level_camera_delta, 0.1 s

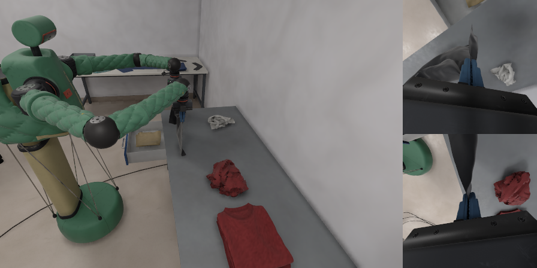R -79 638 1026, 0 100 0, 98 0 21, 2. L -159 637 1388, 0 100 0, 50 0 86, 2. Base. Camera 1814, 3 58 81, 100 -5 0

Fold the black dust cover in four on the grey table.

R500500500500500500498 L500500500500500500498 B500500500
